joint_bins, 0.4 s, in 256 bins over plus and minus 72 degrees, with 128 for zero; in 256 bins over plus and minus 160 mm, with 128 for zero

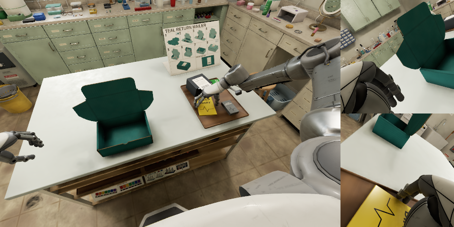R joints 67 70 -115 72 -6 41 64, 600 -413 823, 0 2 -100, 30 95 2, 104, tips 9 -10 133, 26 112 135, 7 113 136, -11 43 71. L joints 12 97 -46 116 -44 6 127, 497 364 963, 18 -20 -96, -84 48 -26, 26, tips 15 -29 135, 25 -72 135, 6 -71 135, -12 -72 131. Torso joints 759. Base. Head -19 51. Camera 127 -24 1452, 60 -20 -78, -32 -95 0

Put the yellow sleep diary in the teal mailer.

126 126 129 126 129 129 127 254 128 128 128 128 128 128 128 128 128 128 128 128 129 128 127 128 128 128 128 64 128 128 128 128 128 128 128 128 128 128 128 128 128 128 128 128 128 128
